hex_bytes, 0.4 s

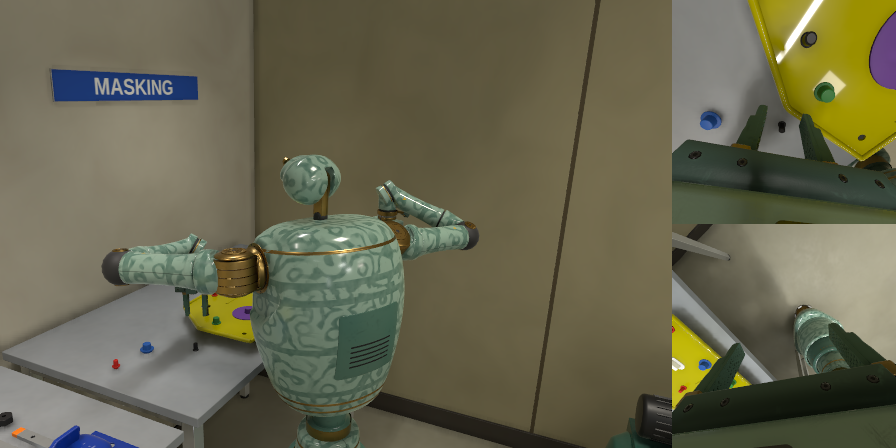R 192 553 1705, 1 100 -1, 72 -1 -69, 110. L -417 697 1483, 1 100 0, 100 -1 0, 43. Base. Camera 794, 1 26 97, 100 -3 0

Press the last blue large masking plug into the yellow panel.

8008008008008008000005C34748118008008009C1800800800
